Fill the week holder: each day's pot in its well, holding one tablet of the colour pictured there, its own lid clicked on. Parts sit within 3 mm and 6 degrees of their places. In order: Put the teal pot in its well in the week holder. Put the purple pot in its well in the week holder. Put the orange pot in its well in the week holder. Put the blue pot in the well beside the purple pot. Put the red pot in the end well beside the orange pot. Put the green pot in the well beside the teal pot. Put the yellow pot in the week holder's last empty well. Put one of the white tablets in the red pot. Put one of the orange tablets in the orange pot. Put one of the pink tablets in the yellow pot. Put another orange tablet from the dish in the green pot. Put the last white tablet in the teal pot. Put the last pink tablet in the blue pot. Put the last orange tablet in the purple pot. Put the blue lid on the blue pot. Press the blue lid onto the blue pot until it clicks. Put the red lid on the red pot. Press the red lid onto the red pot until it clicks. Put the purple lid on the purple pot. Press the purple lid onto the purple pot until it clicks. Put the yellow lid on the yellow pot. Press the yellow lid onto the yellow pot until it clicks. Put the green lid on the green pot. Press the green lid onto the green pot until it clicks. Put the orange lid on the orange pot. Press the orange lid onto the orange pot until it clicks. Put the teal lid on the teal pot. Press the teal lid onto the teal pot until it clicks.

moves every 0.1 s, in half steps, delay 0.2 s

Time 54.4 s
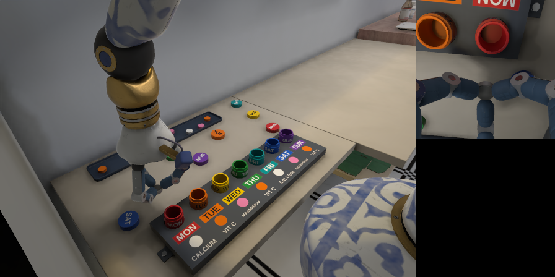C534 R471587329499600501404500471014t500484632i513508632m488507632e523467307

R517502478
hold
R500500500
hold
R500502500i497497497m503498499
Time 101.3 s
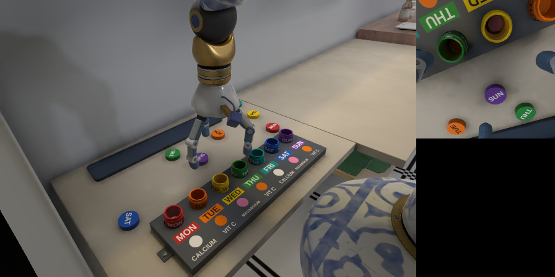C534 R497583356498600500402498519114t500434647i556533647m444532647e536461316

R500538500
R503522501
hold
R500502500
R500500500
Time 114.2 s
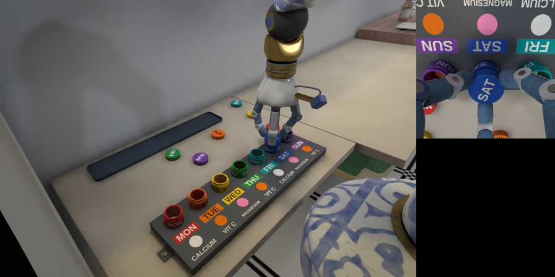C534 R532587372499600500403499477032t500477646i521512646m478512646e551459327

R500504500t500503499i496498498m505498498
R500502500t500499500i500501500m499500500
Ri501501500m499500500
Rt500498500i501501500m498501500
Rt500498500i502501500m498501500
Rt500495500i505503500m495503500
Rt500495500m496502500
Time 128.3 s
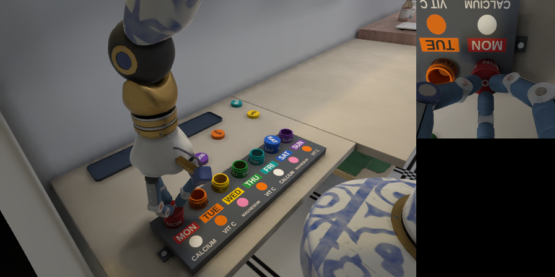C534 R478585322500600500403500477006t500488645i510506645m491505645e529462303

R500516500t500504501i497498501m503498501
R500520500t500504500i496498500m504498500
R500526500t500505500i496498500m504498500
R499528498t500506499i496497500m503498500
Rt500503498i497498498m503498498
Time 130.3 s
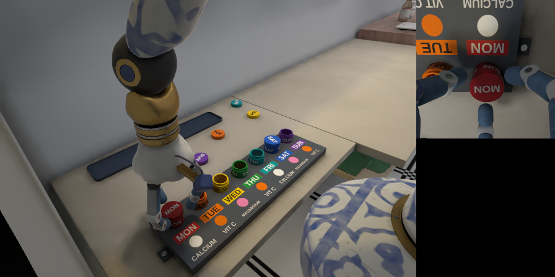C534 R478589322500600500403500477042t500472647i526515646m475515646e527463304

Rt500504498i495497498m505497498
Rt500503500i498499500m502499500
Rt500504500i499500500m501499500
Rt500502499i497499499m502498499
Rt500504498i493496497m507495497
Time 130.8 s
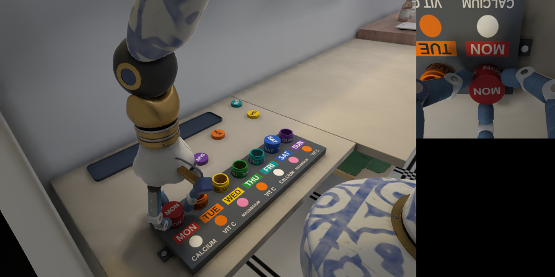C534 R478589322500600500403500477036t500476647i523514646m477514646e527463304

Rt500507496i489493495m511493495
R500492500t500507497i490494496m511494496
R500486500m510495496
hold
R502496499
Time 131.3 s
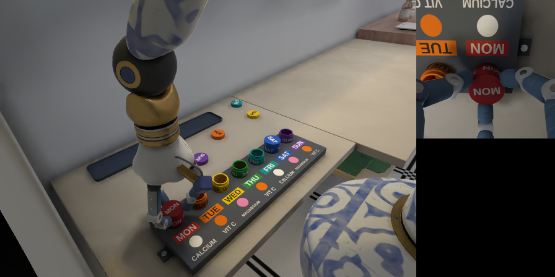C534 R478588322500600500403500477033t500477646i522513645m478512646e527463304

hold
hold
hold
R498506501
R498514501t500505498i493497497m507496497
R500512500t500502499i498499499m502499499
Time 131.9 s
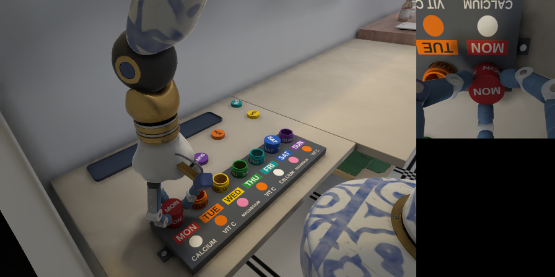C534 R478588322500600500403500477033t500477646i522513645m478513646e528463304

R500506500t500499500i501500500m499500500
R500502500t500499500i501501500m499501500
R500502500t500498500i501501500m499501500
Rt500498500i502501500m498501500
Rt500496500i503502500m497502500
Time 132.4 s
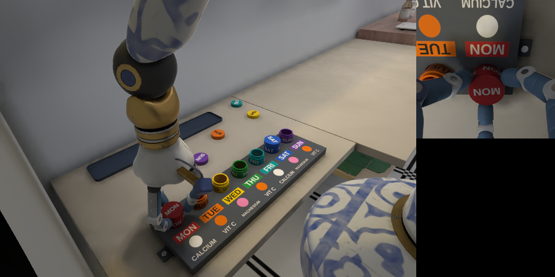C534 R478590322500600500403500477037t500475646i524513646m477513646e526464304

Rt500496500
R500496500t500496500m498501500
R500482500t500497501i501501501m498501501
R501466502
R506460517
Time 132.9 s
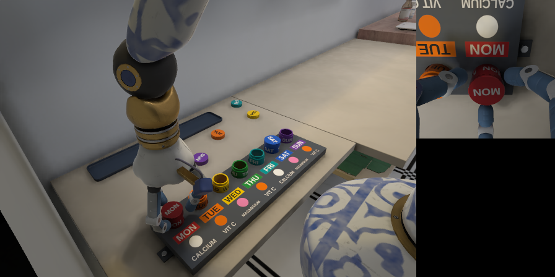C534 R478589322500600500403500477045t500470646i527515646m474515646e526464304

R509464537
R515478566
R519492587
R523500597
R525502600e496512538
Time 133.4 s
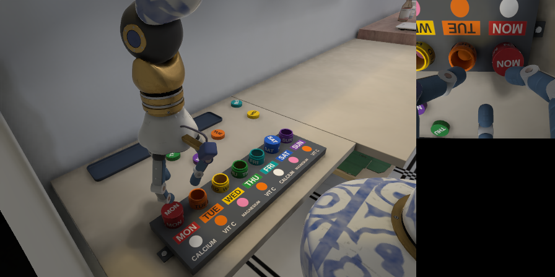C534 R480581332500600500403500477047t500468647i527516647m473516647e532460306

R525504600
R523510597
R522526592
R519538580
R513540558
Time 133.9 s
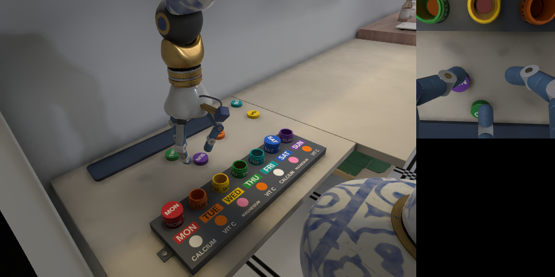C534 R487584361500600500403500477047t500468647i527516647m472516647e531466321

R508534535
R504520514
hold
hold
R500498500
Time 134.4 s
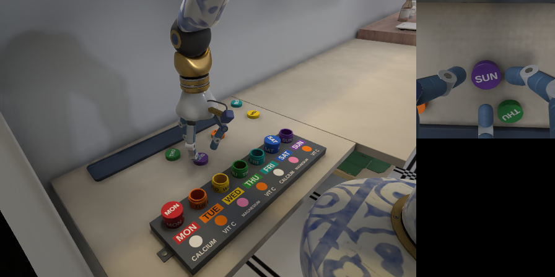C534 R489591370500600500403500477047t500468647i527516647m472516647e528471328

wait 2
R500510500
R498522501
R498528501
R500528500t500503500i498498500m503498500
R500522500t500505500i496497500m505497500
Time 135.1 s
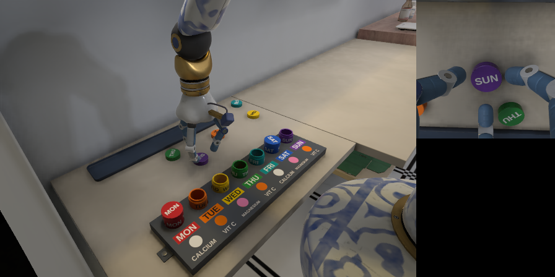C534 R488594370500600500403500477047t500468647i527516647m472516647e526472329

R500512500t500505500i496497500
R500504500t500505500i496498500m505497500
Rt500505500i495498500m505497500
Rt500506500i495498500m505497500
Rt500504498i495498498m505497498
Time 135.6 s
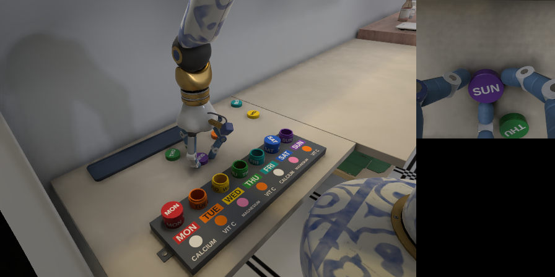C534 R488598370500600500403500477036t500474647i523513647m478513647e525474330

R500500500t500508496i489494495m511494494
R503484501t500512494i484490492m517490491
R510464501t500513495i484490492
R532446506
R552436512
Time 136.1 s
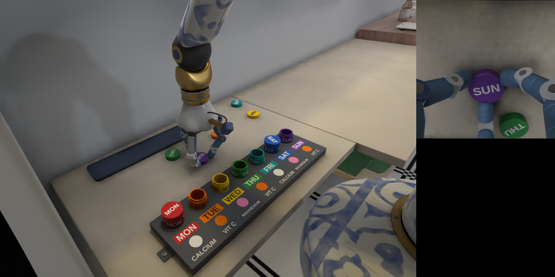C534 R489596370500600500403500477033t500476646i522513646m480512646e527472329

R573442518
R588458520
R598476524
R600490524
R603498525
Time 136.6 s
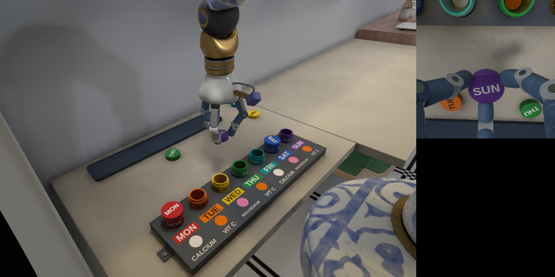C534 R504583373499600500403499477032t500476646i522513646m480512646e539463326

R600502524
R598508524
R592512523e523500514
R573512518e516502514
R550510511
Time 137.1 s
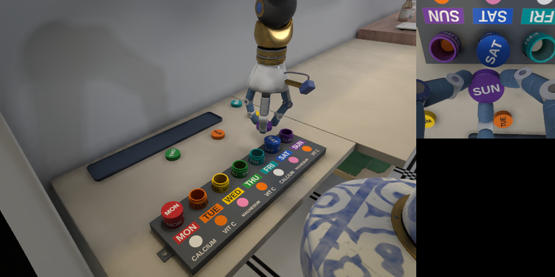C534 R533583381499600500403499477032t500476646i522513646m480512646e552460330

R525506506
hold
hold
Ri484489492m516492493
R500500500
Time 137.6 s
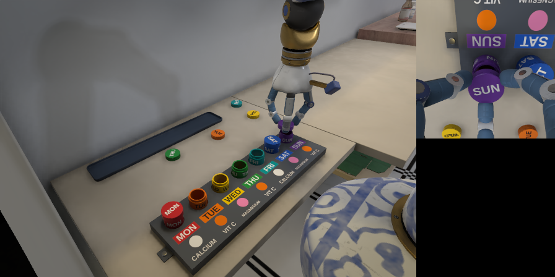C534 R542585383499600500403499477032t500476646i522513646m480512646e554460331

R503508498
R504516495
R502516496
R500512500
R500510500
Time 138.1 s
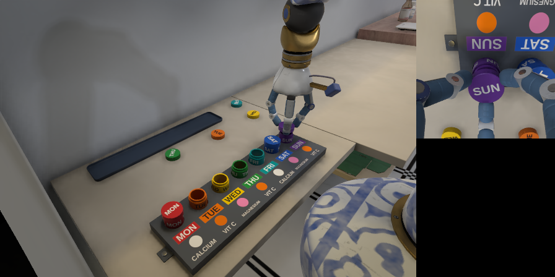C534 R542587382500600500403500477032t500476646i522512646m480512646e554461333

R500508500t500510496i488492494m511493495
R500504500t500503499i496497499m504498499
R500502500t500499500i501500500m499500500
Rt500499500i501501500m499501500
Rt500498500i501501500m499501500
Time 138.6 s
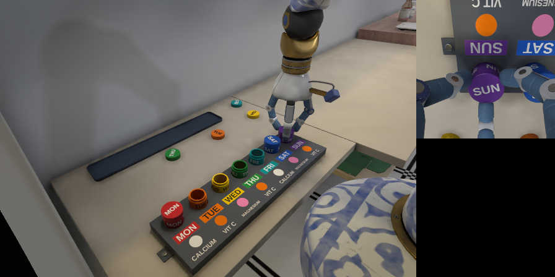C534 R542589382500600500403500477035t500474647i523513647m479513647e553462334

Rt500498500i502501500m498501500
Rt500494500i505503500m495503500
Ri504503500m495503500
Ri502502500m496502500
R500498500
R502492499
R501484497t500503500i497499500m502498500
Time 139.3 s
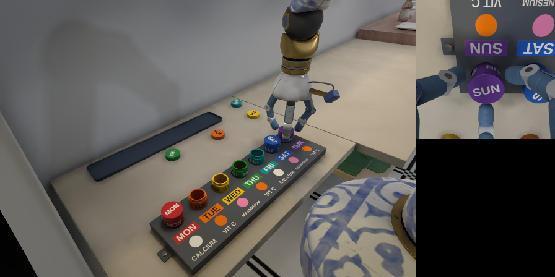C534 R542589382500600500403500477047t500468647i528516647m473516647e553462334

R501480497t500509500i493496500m507495500
R499482498t500512500i489494500m510494500
R500488500t500512500i489494500m511494500
R501492502t500512500i489494500m511494500
Rt500503499i497498499m504498499
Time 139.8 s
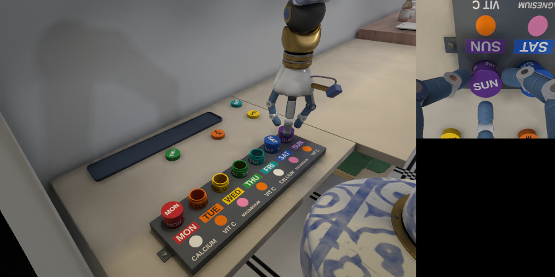C534 R542585382500600500403500477030t500478647i520512647m480512647e555460331

R500498500t500506497i492495496m508495496
R500500500t500503500i497498500m503498500
R500504500t500503500i496498499m503498499
R500506500t500498502i502501502m498501502
R500506500t500503501i497498501m503498501
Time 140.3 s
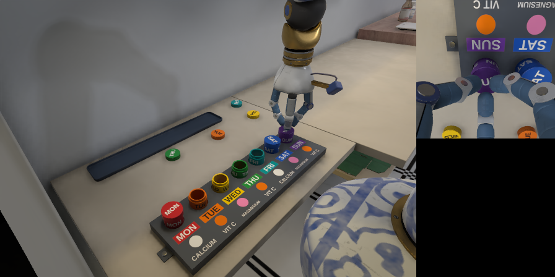C534 R543585382500600500403500477009t500487645i511506645m490506645e555460331

R500510500
R500516500t500506500i496497500m504498500
R499520498t500506500i495497500m505497500
R497528499t500506500
R497528499t500503498i497498498m503498498
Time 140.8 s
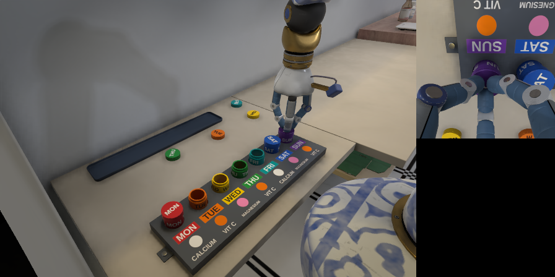C534 R543586382500600501403500477002t500490647i508505647m492505647e554460332

Rt500506497i492495496m508495496
R499522498t500510495i488493493m512493493
R499512498
R499504498i488493493m512493493
R497498499t500509495m511493493
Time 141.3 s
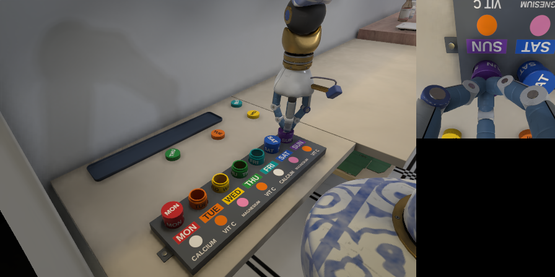C534 R543587382499600501403500477000t500493646i506504646m494504646e554460332

R497496499t500501497i496497496m504497496
R499494498t500486500i510506500m489506500
Rt500478500i520512500m480511500
R500502500t500478501i520512501m480512501
R500508500
